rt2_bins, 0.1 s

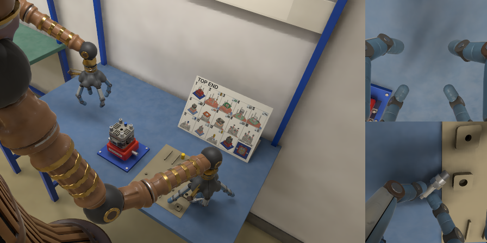R 610 -347 27, 0 0 -100, 49 87 0, 7, tips 0 -12 179, 134 0 168, 0 15 179, -139 0 163. L 499 396 115, 0 0 -100, -1 100 0, 101, tips 0 60 179, 61 0 179, 0 -60 179, -60 0 179. Base. Camera 72 -745 1108, 49 52 -69, 78 -62 9

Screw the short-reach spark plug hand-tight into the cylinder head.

0 127 129 130 128 128 128 255 128 128 128 128 128 128 128 128 128 128 128 128 128 128 128 128 128 128 123 128 128 128 128 128 128 128 128 128 128 128 128 128 128 128
